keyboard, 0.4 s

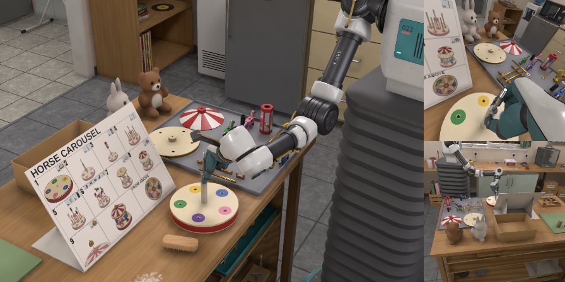R -21 933 1280, -34 94 -1, -2 1 100, 4, tips 16 33 124, 16 61 125, 7 45 63, -10 42 56, -22 42 51. Base. Camera 1860, 0 54 84, 100 0 0

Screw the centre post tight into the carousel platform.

> e7 x4
